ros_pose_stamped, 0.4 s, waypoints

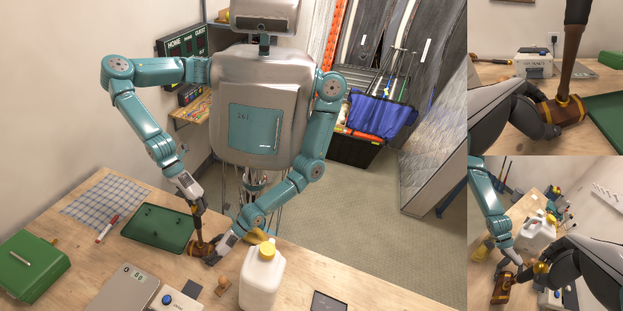R 444 -112 1184, 0 0 -100, 44 90 0, 22, tips 15 29 124, 24 67 125, 6 65 125. L 442 -83 932, 2 -67 -74, -100 -3 0, 49, tips 16 -13 124, 21 -77 125, 5 -77 125. Base. Camera 910 142 1829, -74 -20 -64, -27 96 1
right_pose: {position: {x: 0.4439, y: -0.1119, z: 1.1838}, orientation: {x: 0.228, y: 0.974, z: -0.002, w: 0.001}}
right_gripper: {position: 0.0220}
right_thumb: {thumb_x: 0.0153, thumb_y: 0.0291, thumb_z: 0.1240}
right_index: {index_x: 0.0236, index_y: 0.0669, index_z: 0.1254}
right_middle: {middle_x: 0.0059, middle_y: 0.0653, middle_z: 0.1253}
left_pose: {position: {x: 0.4419, y: -0.0826, z: 0.9322}, orientation: {x: 0.670, y: -0.649, z: 0.258, w: 0.251}}
left_gripper: {position: 0.0491}
left_thumb: {thumb_x: 0.0158, thumb_y: -0.0132, thumb_z: 0.1243}
left_index: {index_x: 0.0211, index_y: -0.0771, index_z: 0.1253}
left_middle: {middle_x: 0.0052, middle_y: -0.0774, middle_z: 0.1253}
base: {forward: 0.0000, left: 0.0000, turn_left: 0.000}

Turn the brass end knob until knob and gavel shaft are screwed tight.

right_pose: {position: {x: 0.4424, y: -0.1124, z: 1.1838}, orientation: {x: 0.391, y: 0.921, z: -0.002, w: 0.001}}
right_gripper: {position: 0.0071}
right_thumb: {thumb_x: 0.0162, thumb_y: 0.0367, thumb_z: 0.1220}
right_index: {index_x: 0.0235, index_y: 0.0616, index_z: 0.1243}
right_middle: {middle_x: 0.0059, middle_y: 0.0615, middle_z: 0.1241}
left_pose: {position: {x: 0.4414, y: -0.0822, z: 0.9304}, orientation: {x: 0.671, y: -0.649, z: 0.258, w: 0.250}}
left_gripper: {position: 0.0342}
left_thumb: {thumb_x: 0.0171, thumb_y: -0.0491, thumb_z: 0.1153}
left_index: {index_x: 0.0207, index_y: -0.0534, index_z: 0.1195}
left_middle: {middle_x: 0.0052, middle_y: -0.0645, middle_z: 0.1214}
base: {forward: -0.0002, left: 0.0000, turn_left: 0.000}
